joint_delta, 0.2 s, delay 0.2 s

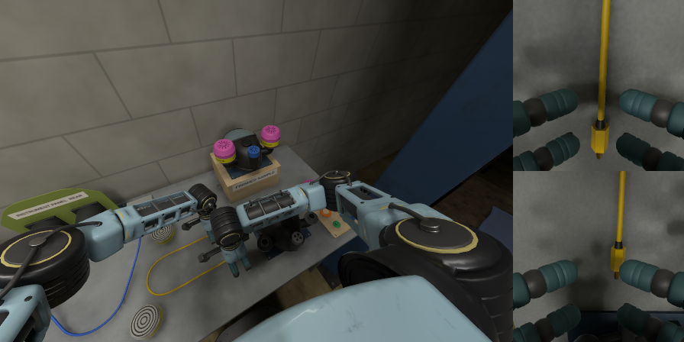R joints 51 33 -85 119 53 -91 83, 317 -63 76, 0 0 -100, 100 2 0, 25, tips 19 -21 109, 19 21 109, -19 21 109, -19 -21 109. L joints 77 -1 -115 65 -92 63 70, 458 -34 26, -1 0 -100, 100 2 -1, 25, tips 18 21 109, 19 -21 109, -19 -21 109, -19 21 109. Torso joints 813. Base. Camera 125 -39 673, 60 -33 -73, -47 -88 0

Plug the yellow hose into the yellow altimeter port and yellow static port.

R497501498499495505499499t500500500i500500500r500500500 L494498497494495492497500t500501500i500499500m500500500r500500500 B500500500
